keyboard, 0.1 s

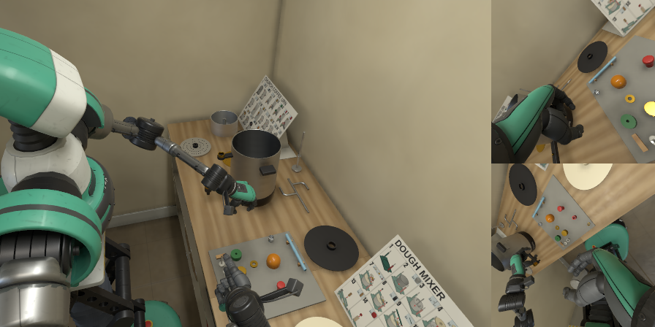R 2 679 440, -39 11 92, 21 98 -3, 30, tips 15 24 125, 24 69 125, 6 69 125, -10 40 66, -22 39 60. L 38 831 754, -7 98 20, -95 -1 -30, 20, tips 15 -22 124, 15 -72 125, 6 -43 74, -10 -40 66, -21 -39 59. Base. Camera 1034, 4 64 77, 100 -6 0

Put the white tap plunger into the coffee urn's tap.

R> x1 L> a12 f11 s15 k2 l1 x8 middle 0 0 -1
